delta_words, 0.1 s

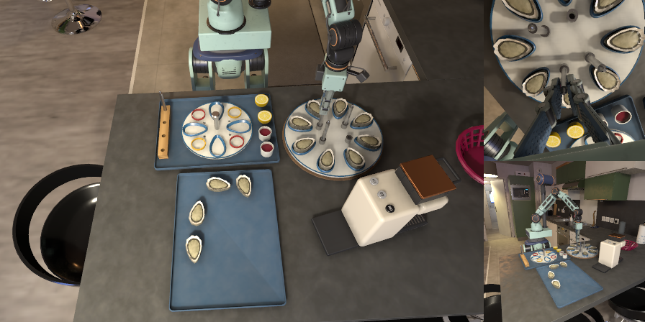R 260 846 746, 0 100 0, -14 0 -99, 11. Base. Camera 973, -1 84 54, 100 1 0

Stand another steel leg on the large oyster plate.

R down 3 close 11 B500500500
